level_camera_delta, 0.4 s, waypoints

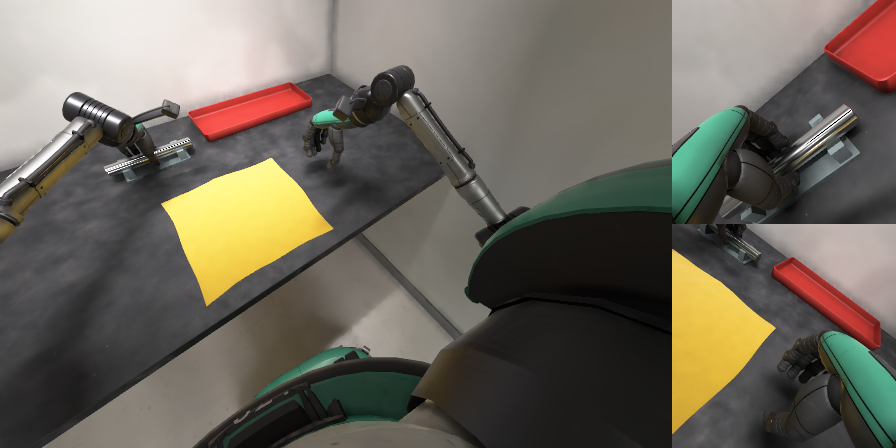R -15 368 447, -15 98 -11, -76 -5 65, 45, tips 15 17 124, 21 77 125, 4 77 126, -12 78 122, -28 80 109. L -432 413 479, -9 99 13, 56 16 -81, 14, tips 16 -32 123, 21 -61 125, 4 -61 125, -13 -61 122, -28 -60 109. Base. Camera 1298, 4 82 58, 100 -5 0

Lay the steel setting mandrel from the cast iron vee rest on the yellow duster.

R500500500500500500501t500500500i500500500m500500500r500500500l500500500 L509467493500500500486t501483494i499511497m501505497r500503499l500501500 B500500500
